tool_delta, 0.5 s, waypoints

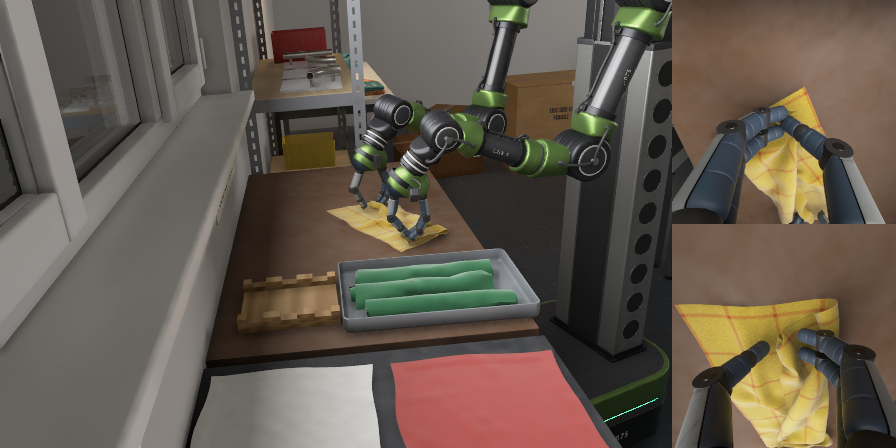R 55 548 1428, 0 100 0, 92 0 40, 30, tips 0 -24 145, 12 23 146, -12 23 146. L 124 538 1195, 0 100 0, -100 0 3, 0, tips 0 5 145, 12 -5 146, -12 -6 145. Base. Camera 1370, -3 39 92, 100 7 0

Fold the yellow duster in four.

R500500503500500500491t500505500i500496500m500495500 Lt500472481i500523487m500520489 B500500500
